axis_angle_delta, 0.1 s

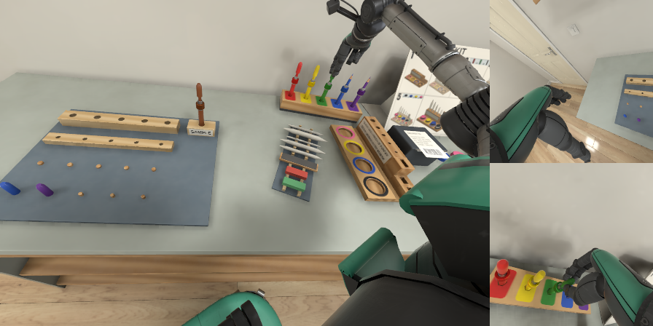R 542 -674 959, 4 2 -100, 58 -81 1, 4, tips 14 36 124, 24 54 125, 6 56 125, -10 43 56, -22 42 51. L 484 288 1290, 0 0 -100, -95 -30 0, 96, tips 15 12 123, 21 -106 124, 4 -106 125, -13 -107 122, -28 -104 102. Base. Head -32 39. Camera 163 -46 1213, 50 -42 -76, -52 -84 11

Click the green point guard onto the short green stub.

right position: 0.0 0.0 -0.7; rotation: 0.46 0.89 0.05 0.2; gripper: 0.0; thumb: 0.2 1.4 -0.5; index: -0.2 -0.8 -0.3; middle: 0.0 -0.7 -0.3; ring: 0.0 0.0 0.0; little: 0.1 0.0 0.0
left position: 0.0 0.0 0.0
head: 0.0 -0.1
